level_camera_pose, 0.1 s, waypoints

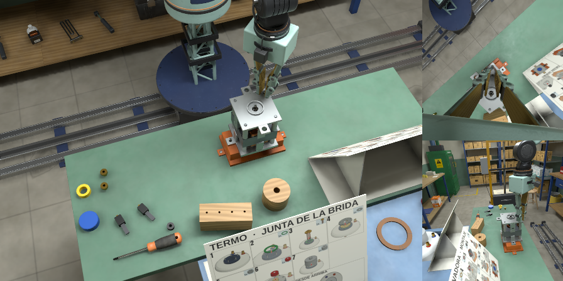R 127 1065 852, 0 100 0, 86 0 -51, 15. Base. Camera 1286, -2 85 53, 100 3 0
R532766463500600500586500449015 B500500500

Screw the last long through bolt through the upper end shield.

R532766463500600500599500484015 B500501500
